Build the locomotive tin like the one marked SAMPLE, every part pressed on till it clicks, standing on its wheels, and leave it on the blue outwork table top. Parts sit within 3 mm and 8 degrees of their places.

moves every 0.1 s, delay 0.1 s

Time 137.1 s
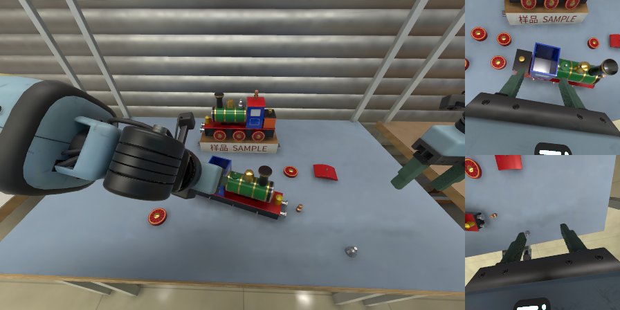C544 R597572302500600500600500496070e644532241 L490580317520579558594501467070e404520288

L504512510501499499500
L504514511
L504512509
L502507505
hold
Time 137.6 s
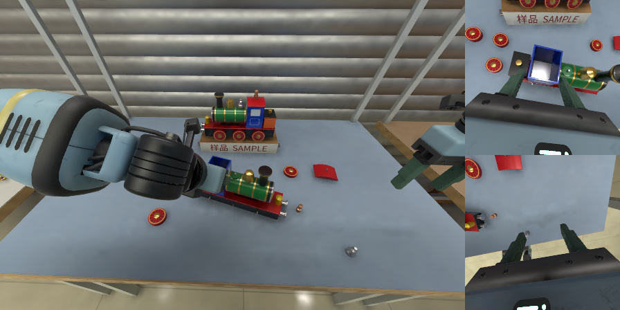C544 R597572302500600500600500496070e644532241 L492586321520578559595500467070e406524290

hold
hold
L500500500500500500460
L500500500500500500460
L500500500500500500460
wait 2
L500500500500500500460
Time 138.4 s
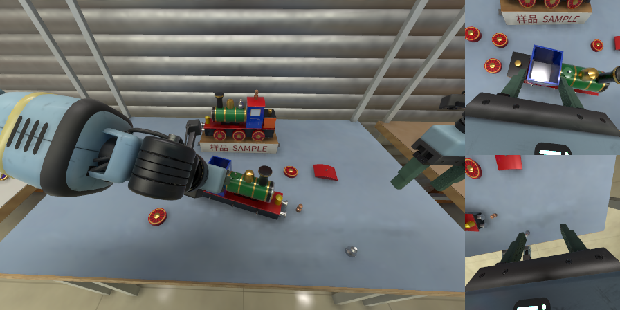C544 R597572302500600500600500496070e644532241 L492586321520578559595500467058e407525291

L500500500500500500490
L500500500500500500490
L500500500500500500490
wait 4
L500492500498498501500
L501486500495495502500
L503485501492490502500e514483501
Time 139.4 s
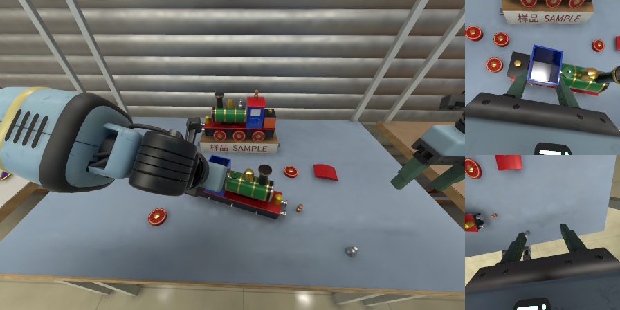C544 R597572302500600500600500496070e644532241 L492584321518580557595501470055e407524291

L503489500488487502500
L503493499486485502500
L502495499486485502500
L501496500486485501500
L500498500486485499500
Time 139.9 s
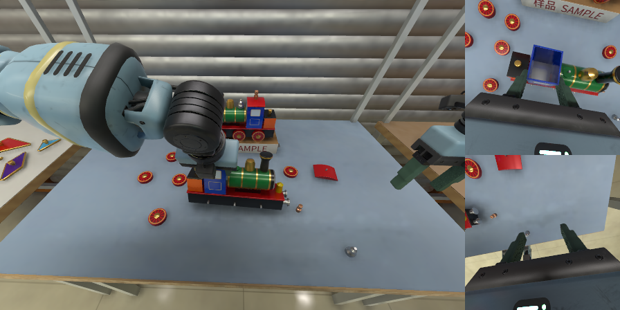C544 R597572302500600500600500496070e644532241 L493581321501593537600501494055e416519292

L500499500486485498500
L499500500486485498500
L499501499485485498500
L499501499486485497500
L498502499486485495500e498508502
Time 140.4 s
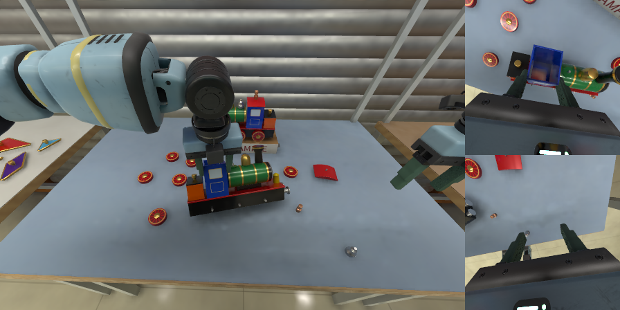C544 R597572302500600500600500496070e644532241 L493581320497600509597501523055e421522295

L497503499486485494500
L497504498486485494500
L497504497487484493500
L497504497487485492500
L496505496487485492500
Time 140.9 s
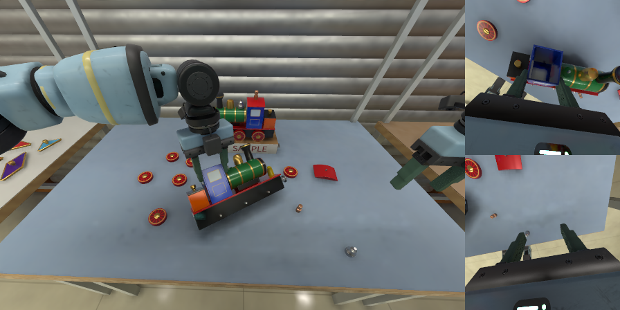C544 R597573302500600500600500496070e644532241 L491584319509598483587500550055e418528296

L496507495488485491500
L497507494489485490500
L497507493489485490500e478514493
L497507493489485489500e476515491
L497509492490485488500e475519490
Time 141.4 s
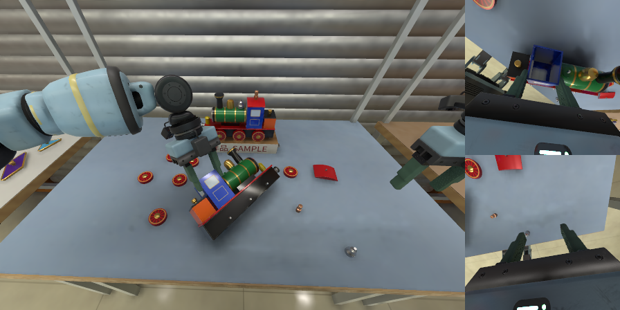C544 R597573302500600500600500496070e644532241 L489588316533589468569501573055e408537294

L497510492490486487500e473521487
L498509491491486487500
L499510490492485487500
L500512489493485486500
L500512490494486486500
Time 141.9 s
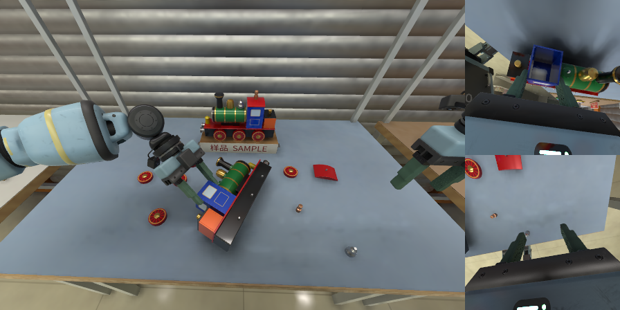C544 R597572302500600500600500496070e644532241 L488594312562572468546501589055e393548286

L500510492495489488500
L500509494496491491500
L501505496498495495500
hold
L500499500
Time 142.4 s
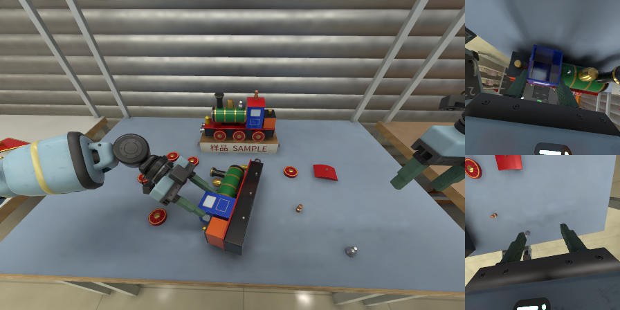C544 R597572302500600500600500496070e644532241 L488599308577559475530501595055e384556278

hold
L500499500501500498500
L500499500
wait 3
L499504500501501498500
L497508499
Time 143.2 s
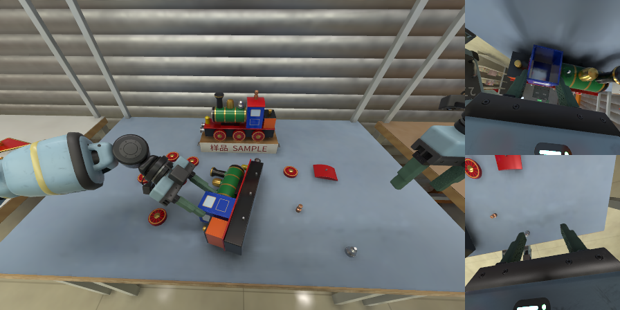C544 R597572302500600500600500496070e644532241 L488599308577559475530500595055e384557278

L497507499
L499504500
hold
hold
L500503500500500501515
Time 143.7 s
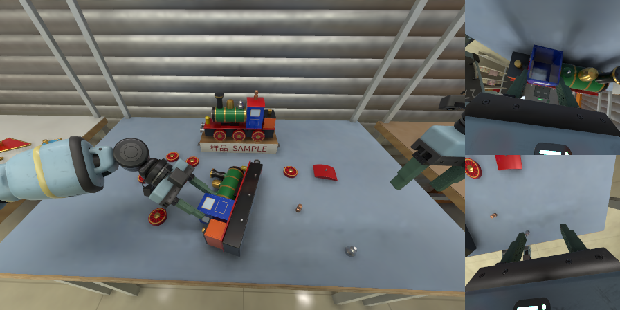C544 R597572302500600500600500496070e644532241 L487601308578558475531499595055e384558277

L500502500
L500501500
hold
hold
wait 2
L491493503
